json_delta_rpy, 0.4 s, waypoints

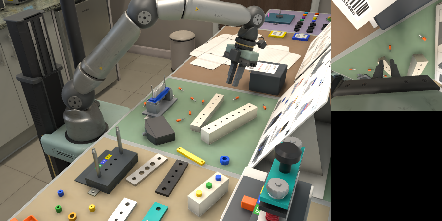R 524 263 69, -16 -31 -94, 90 -43 -1, 18. Camera 824 -751 623, -42 73 -54, 88 46 -6

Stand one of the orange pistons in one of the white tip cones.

{"arm": {"position": {"x": 20.5, "y": 10.8, "z": -41.7}, "rotation": {"roll": -1.8, "pitch": 0.2, "yaw": -2.0}}}
